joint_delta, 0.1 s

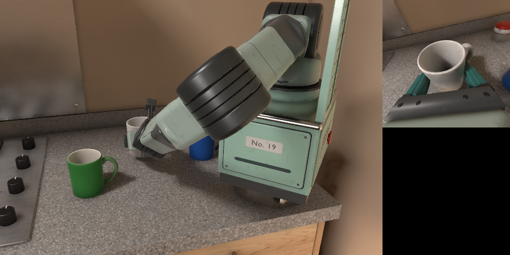R joints -94 93 -48 125 -24 8 -34, 369 37 971, 63 -65 -42, -72 -69 0, 78. Camera -165 748 1389, 43 -81 -40, -88 -47 1

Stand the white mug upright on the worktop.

R501500501499500501499488
